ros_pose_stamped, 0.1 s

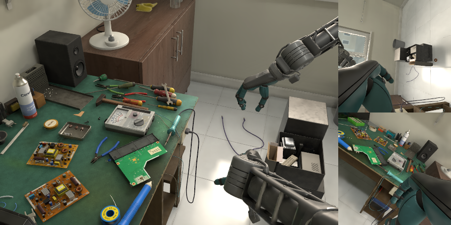R 541 -345 904, -1 6 -100, 100 4 -1, 32, tips 15 23 124, 21 70 126, 4 70 125, -12 71 122. L 546 -23 909, 51 -39 -77, 60 80 -1, 59, tips 15 4 124, 15 -98 125, 6 -44 75, -10 -40 66. Base. Camera 535 563 1538, 25 -75 -61, -95 -32 2
right_pose: {position: {x: 0.5410, y: -0.3454, z: 0.9036}, orientation: {x: -0.692, y: -0.722, z: -0.019, w: 0.025}}
right_gripper: {position: 0.0319}
right_thumb: {thumb_x: 0.0150, thumb_y: 0.0231, thumb_z: 0.1243}
right_index: {index_x: 0.0210, index_y: 0.0700, index_z: 0.1256}
right_middle: {middle_x: 0.0040, middle_y: 0.0701, middle_z: 0.1249}
right_ring: {ring_x: -0.0125, ring_y: 0.0707, ring_z: 0.1218}
left_pose: {position: {x: 0.5461, y: -0.0234, z: 0.9091}, orientation: {x: 0.296, y: 0.892, z: -0.110, w: 0.323}}
left_gripper: {position: 0.0595}
left_thumb: {thumb_x: 0.0154, thumb_y: 0.0038, thumb_z: 0.1245}
left_index: {index_x: 0.0154, index_y: -0.0977, index_z: 0.1254}
left_middle: {middle_x: 0.0060, middle_y: -0.0437, middle_z: 0.0746}
left_ring: {ring_x: -0.0101, ring_y: -0.0402, ring_z: 0.0664}
base: {forward: 0.0000, left: 0.0000, turn_left: 0.000}

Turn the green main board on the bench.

right_pose: {position: {x: 0.5412, y: -0.3455, z: 0.9037}, orientation: {x: -0.692, y: -0.722, z: -0.019, w: 0.025}}
right_gripper: {position: 0.0322}
right_thumb: {thumb_x: 0.0151, thumb_y: 0.0228, thumb_z: 0.1244}
right_index: {index_x: 0.0210, index_y: 0.0700, index_z: 0.1249}
right_middle: {middle_x: 0.0040, middle_y: 0.0703, middle_z: 0.1250}
right_ring: {ring_x: -0.0125, ring_y: 0.0706, ring_z: 0.1218}
left_pose: {position: {x: 0.5459, y: -0.0239, z: 0.9094}, orientation: {x: 0.295, y: 0.893, z: -0.110, w: 0.322}}
left_gripper: {position: 0.0594}
left_thumb: {thumb_x: 0.0153, thumb_y: 0.0039, thumb_z: 0.1244}
left_index: {index_x: 0.0154, index_y: -0.0979, index_z: 0.1253}
left_middle: {middle_x: 0.0060, middle_y: -0.0438, middle_z: 0.0746}
left_ring: {ring_x: -0.0101, ring_y: -0.0409, ring_z: 0.0661}
